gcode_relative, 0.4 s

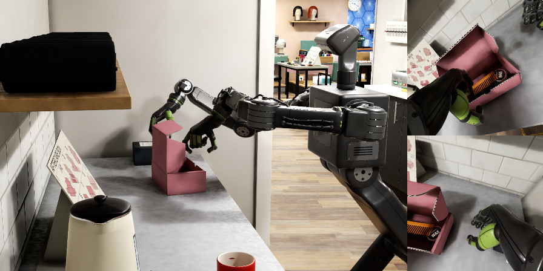R 605 -349 140, -6 47 -88, 100 0 -7, 26, tips 15 27 124, 21 67 126, 4 68 126, -12 68 121, -28 70 109. L 500 -136 119, 4 -1 -100, -99 -16 -3, 36, tips 15 -12 112, 15 -82 113, 6 -44 74, -10 -40 65, -22 -39 58. Base. Camera 815 1769 576, -17 -97 -20, -99 17 0

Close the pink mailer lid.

T1 G91 G1 X-0.4 Y0.0 Z0.2 A0.0 B0.0 C0.0 S26.0
T2 G91 G1 X-26.1 Y0.0 Z47.2 A0.7 B-5.6 C-0.1 S36.6
T2 M100 (little) -0.2 0.1 1.3
